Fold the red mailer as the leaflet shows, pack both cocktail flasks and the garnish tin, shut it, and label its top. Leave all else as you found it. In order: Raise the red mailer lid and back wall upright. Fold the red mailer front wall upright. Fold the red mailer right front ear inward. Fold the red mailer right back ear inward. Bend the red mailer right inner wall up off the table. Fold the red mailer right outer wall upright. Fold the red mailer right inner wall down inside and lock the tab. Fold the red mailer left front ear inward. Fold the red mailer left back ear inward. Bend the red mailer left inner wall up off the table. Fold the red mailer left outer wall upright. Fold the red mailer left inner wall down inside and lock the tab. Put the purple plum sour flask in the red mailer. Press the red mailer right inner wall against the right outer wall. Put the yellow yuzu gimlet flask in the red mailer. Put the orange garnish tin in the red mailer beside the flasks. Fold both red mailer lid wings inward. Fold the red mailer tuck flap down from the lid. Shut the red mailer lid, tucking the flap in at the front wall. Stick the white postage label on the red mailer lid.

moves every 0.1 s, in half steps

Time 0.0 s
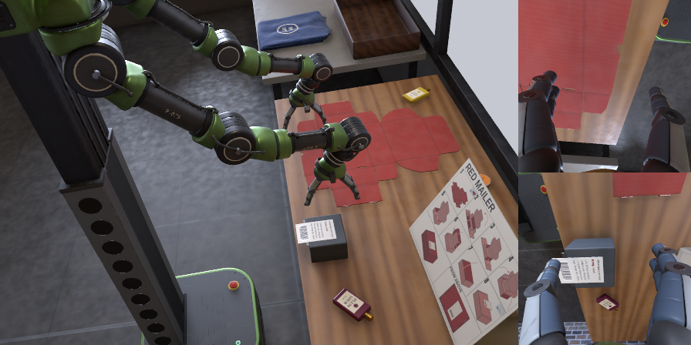C542 R516774516500600500599500511126t500425646i512574647m488574647e456689491 L501784623500600500401500489126t500575645i512426647m488426647e446688601

R497498499t500501500i500499500m500499500 L496496498
R506492494503508501500t500509500i500491500m500491500 L497492490498496492500
R519484489505522501500t500512500i500488500m500488500 L497482479496490481500
R529476483508534502500t500511500i500489500m500489500 L495474468493484472500
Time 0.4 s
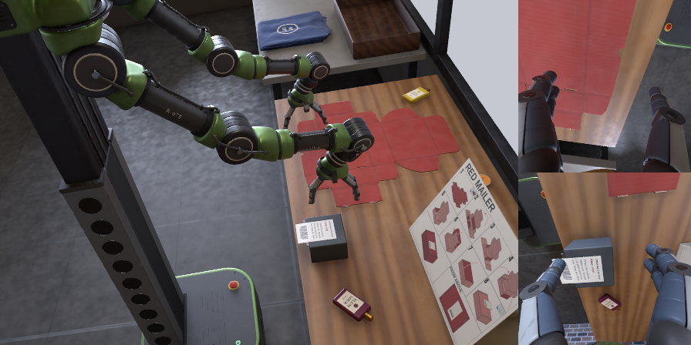C542 R519773515499600502600501503112t500435646i512564647m488564647e458688491 L502782621507600498401506485126t500575645i512426647m488426647e441692599

R536472479508542502500t500510499i500490499m500490499 L494468462490480464500
R538470478509544504500t500511500i500489500m500489500 L494466457489478462500
R541468478509544504500t500511500i500489500m500489500 L495466456488478460500
R542468480509544504500t500512500i500488500m500488500 L497464455488478460500
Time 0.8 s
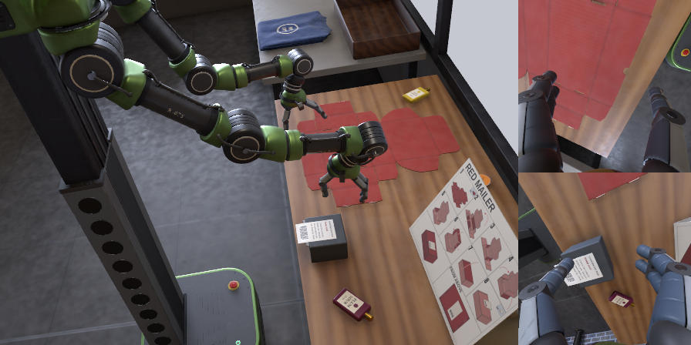C542 R526768512498600508597504476087t500447646i512551647m488551647e463685486 L502776613530595495408527471126t500575645i512426647m488426647e422703594

R542470480511546503500t500511500i500489500m500489500 L497466455487478461500
R541470478511546503500t500511500i500489500m500489500 L497464455485478462500
R538470478511546503500t500511500i500488500m500488500 L496464454483478463500
R539468479509544504500t500512500i500488500m500488500 L495464452482478464500
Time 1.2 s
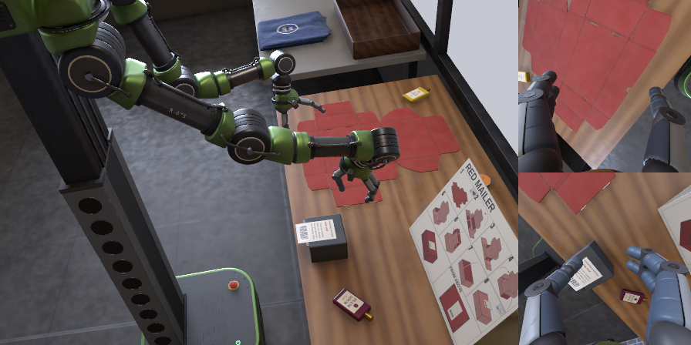C542 R534763508499599514586508450060t500461646i512538647m488538647e467681481 L502770605552585492422544456126t500575645i512426647m488426647e407708589

R539470479509544504500t500512500i500488500m500488500 L497464451480478465500
R541468478509546504500t500507499i500495499m500495499 L498462450478478466500
R539470479511546503500t500502500i500498500m500498500 L498460450476478468500
R539470479511546503500t500506499i500495499m500495499 L497460448473478470500
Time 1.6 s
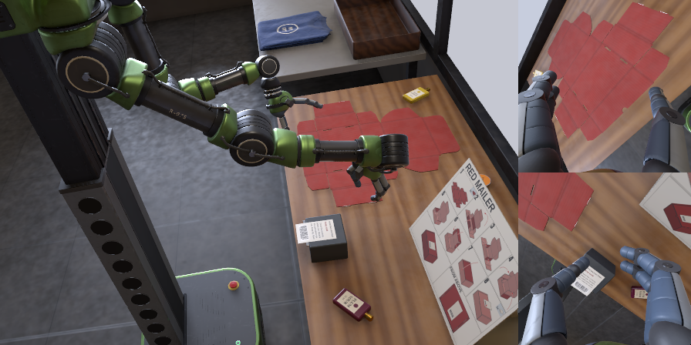C542 R542757505501598520568514428044t500469645i512530647m488530647e470679477 L502763596569572490439551439126t500575645i512426647m488426647e394709584

R538470482511544503500t500516495i500487497m500487497 L498460445471478471500
R540468481508544502500t500503500i500498500m500498500 L497458444470478473500
R540468481508546502500t500496501 L499458443470478473500
R539470479509546504500 L499456443470476476500
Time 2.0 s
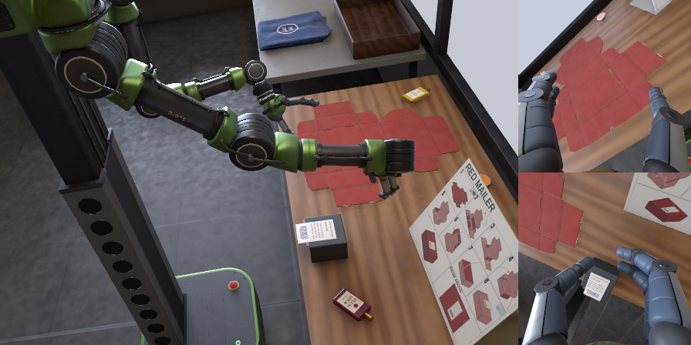C542 R549752501506597525545519413035t500474645i512526646m488526646e471679473 L503755586581557490457547423126t500575645i512426647m488426647e383709580

R537470481511546503500 L500454440469474479500
R539470479511544503500 L500452437467474482500
R540470481510544501500 L499450436468474484500
R540470481509546504500 L500448433467472487500
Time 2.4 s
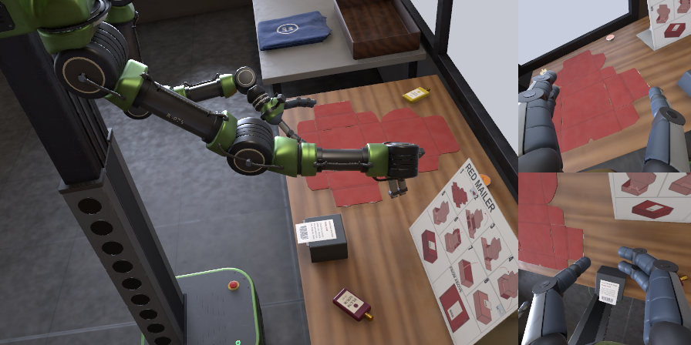C542 R557747498511595528519526405039t500471645i512527646m488527646e470679469 L504746574588547494476534409126t500575645i512426647m488426647e374708579

R538470482509546504500 L501446430469468490500
R538470482509546504500 L501444427472466496500
R538470482510544501500 L500444426475464501500
R538470482510544501500 L502442425475464505500
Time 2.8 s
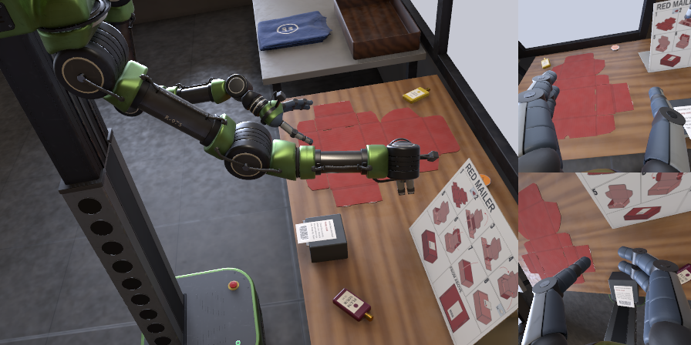C542 R565742495517594530491532406039t500471645i512527646m488527646e469680468 L504737562589545506497518402126t500575645i512426647m488426647e369707583

R540470481508546502500 L501440423476462507500
R540470481509546504500 L503446433479466508500
R538470482509546504500 L500464456486480504500
R538470482510546501500
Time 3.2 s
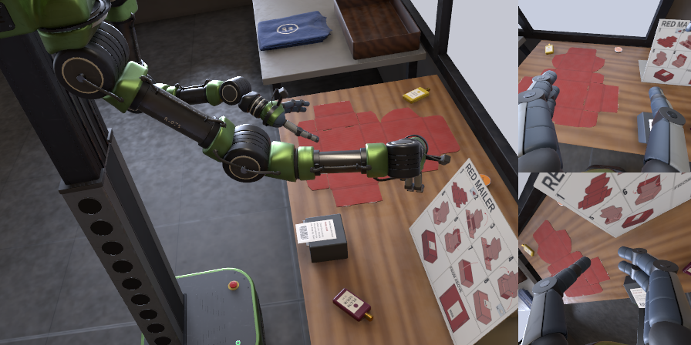C542 R573737491523593530464537414039t500471645i512527646m488527646e468682467 L505729551585550516514508401126t500575645i512426647m488426647e373708587

R539470484510546501500 L496496498
R539468484508544502500
R539468484509544504500
R539468484508544502500
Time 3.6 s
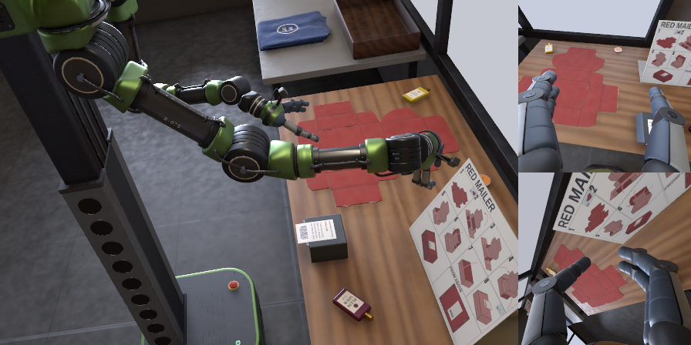C542 R580731488529591528441540430039t500471645i512527646m488527646e467682467 L505728551585550516514507401126t500575645i512426647m488426647e373708587

R538470485508544502500
R531474486508538502500
R520482491505526501500
hold
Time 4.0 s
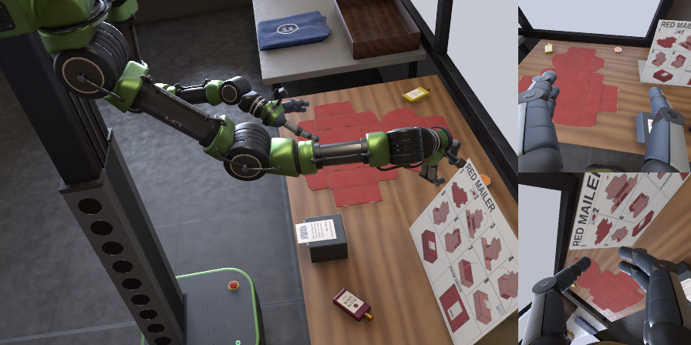C542 R586728486533591526427542446039t500471645i512527646m488527646e468681468 L505728551585550516514507401126t500575645i512426647m488426647e373708587

hold
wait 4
R496496500 L496498500
hold
hold
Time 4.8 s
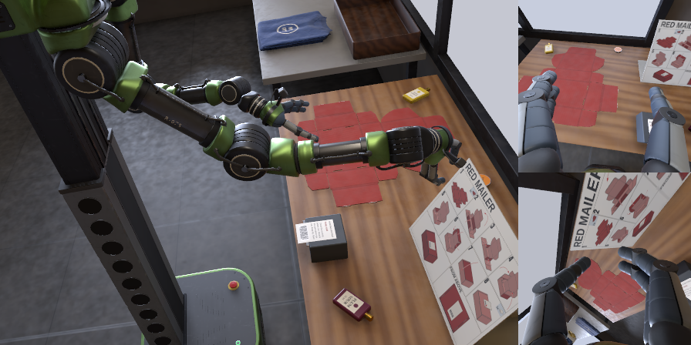C542 R586727485534591525427542446039t500471645i512527646m488527646e468682468 L505728551585550516514507401126t500575645i512426647m488426647e373708588

hold
hold
B502504500
B505513501
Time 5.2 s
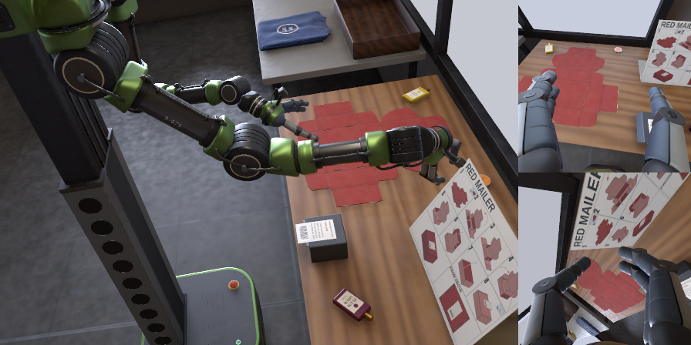C542 R586727486534591526427542446039t500471645i512527646m488527646e468682468 L505728552585550516514507401126t500575645i512426647m488426647e373708588

B509524502
B512535502
B515544503
B518551503
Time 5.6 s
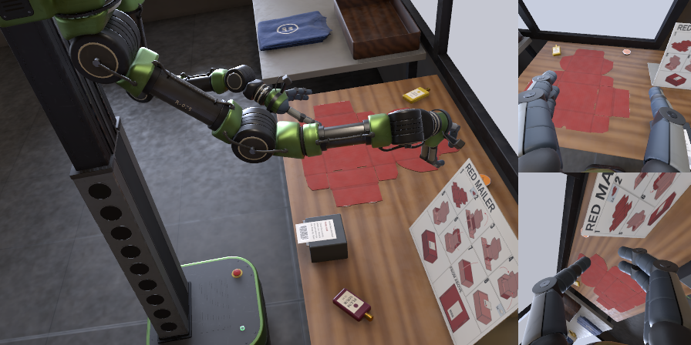C542 R591727505533591526427542445039t500471645i512527646m488527646e472681484 L509728570585550517515507401126t500575645i512426647m488426647e376708603

B521556504
L497498499 B522559504
B522561504
R496498498 B521560503
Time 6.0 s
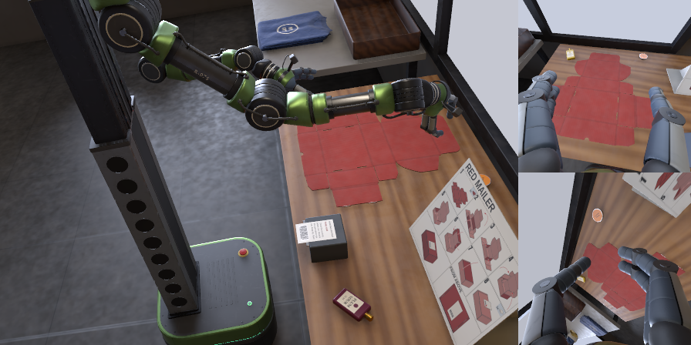C542 R598727535533591526428542445039t500471645i512527646m488527646e479681512 L515728599585550518516507402126t500575645i512426647m488426647e381708629

B521558504
B519553504
B517547503
B514539502
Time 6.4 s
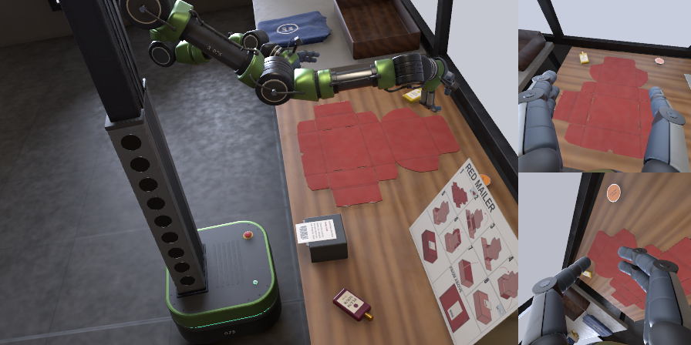C542 R603727562533591526429542444039t500471645i512527646m488527646e484682537 L519728625585550518517507402126t500575645i512426647m488426647e386708654

B511530502
B507519502
B503508501
hold
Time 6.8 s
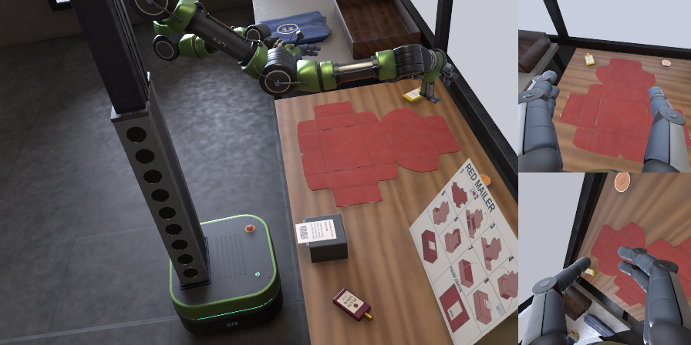C542 R605727570533591526429542443039t500471645i512527646m488527646e487682547 L521728633585550519518507402126t500575645i512426647m488426647e388708664

hold
hold
hold
hold
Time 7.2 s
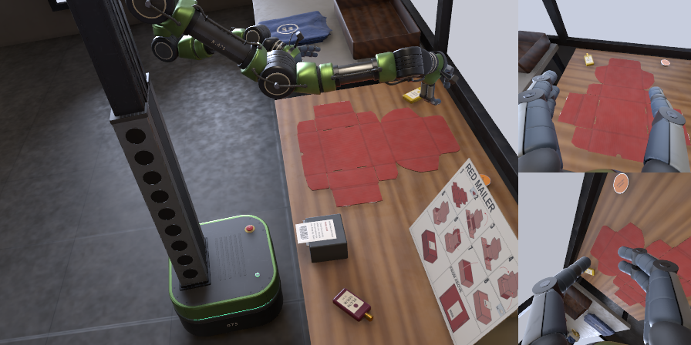C542 R604727568533591527429542444039t500471645i512527646m488527646e487682547 L521728631585550519518507402126t500575645i512426647m488426647e388708663

hold
hold
hold
hold
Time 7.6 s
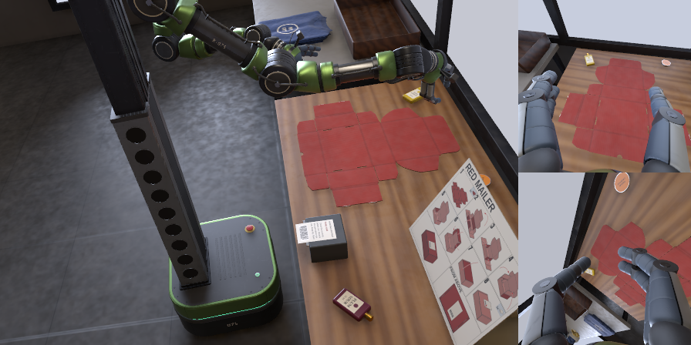C542 R604727569533591526429542444039t500471645i512527646m488527646e487682547 L521728632585550519518507402126t500575645i512426647m488426647e388708664

L497500499
R498504501e504502500 L498506501e503508498
R499514503e504512500 L498516501e503518498
R498526504e503524501 L498526501e503528498
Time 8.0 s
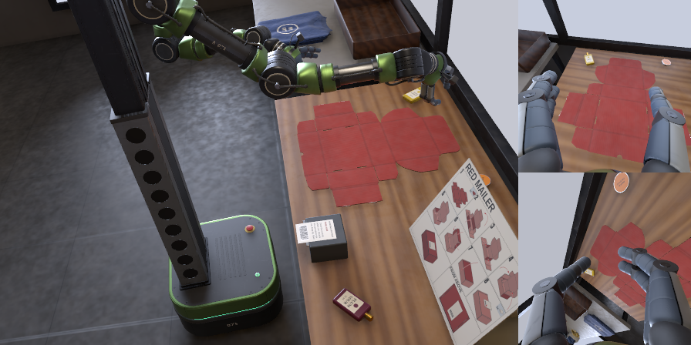C542 R604729569533591526429542444039t500471645i512527646m488527646e487683547 L521730632585550519518507402126t500575645i512426647m488426647e388709664

R497536502e503536501 L498536501e503538498
R497544499e503542501 L498544501e502546499
R497554499e503546501 L497554499e502550499
R497558499e504546500 L497560499e502550499
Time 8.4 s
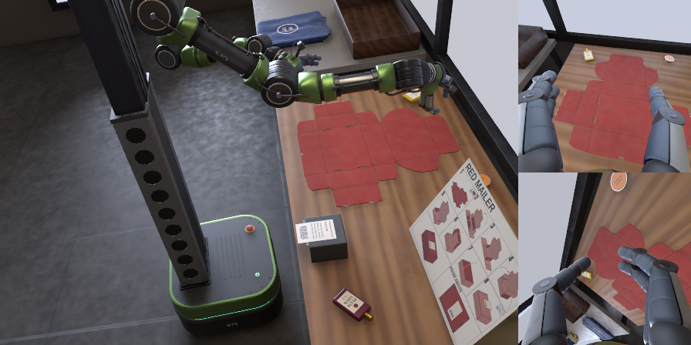C542 R604738569533591526429542444039t500471645i512527646m488527646e487690547 L521739632585550519518507402126t500575645i512426647m488426647e388717664

R497554499e503546501 L497556499e502550499
R498548501e503546501 L498550501e502550499
R498546501e503546501 L498546501e502550499
R497548502e503546501 L498548501e502550499
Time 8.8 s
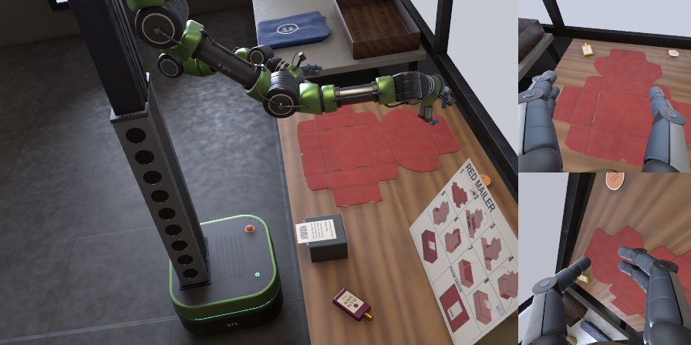C542 R604748569533591526429542444039t500471645i512527646m488527646e487699547 L521749632585550519518507402126t500575645i512426647m488426647e388726664

R496546500e503546501 L498546501e502550499
R497546499e503546501 L498548501e502550499
R497544499e503546501 L498546501e502550499
R498544501e503546501 L497546499e502550499
